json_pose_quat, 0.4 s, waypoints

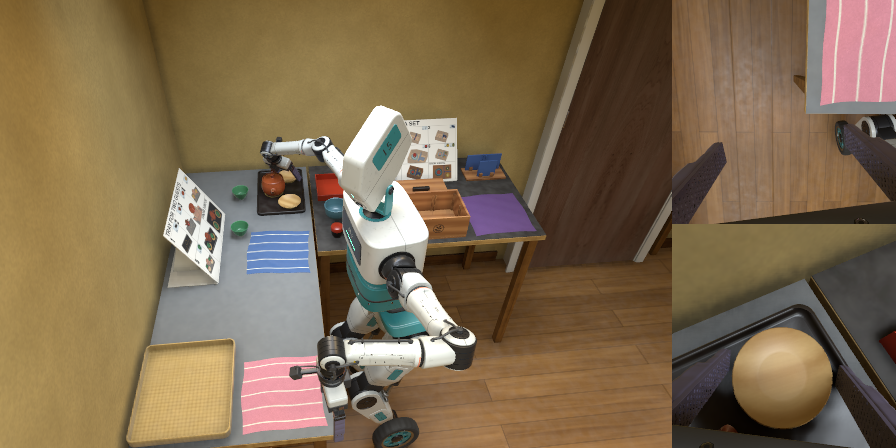R 216 -844 830, -37 -38 -85, -72 69 0, 114. L 341 506 1022, 0 0 -100, 0 -100 0, 128. Base. Camera 502 1143 2227, -20 -73 -65, -97 25 0
{"right": {"position": [0.216, -0.844, 0.830], "rotation": [0.255, 0.376, -0.885, 0.107], "gripper": 0.114}, "left": {"position": [0.341, 0.506, 1.022], "rotation": [0.000, 1.000, 0.000, 0.000], "gripper": 0.128}, "base": [0.000, 0.000, 0.000]}

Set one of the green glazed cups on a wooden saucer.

{"right": {"position": [0.233, -0.837, 0.883], "rotation": [0.244, 0.425, -0.864, 0.118], "gripper": 0.100}}
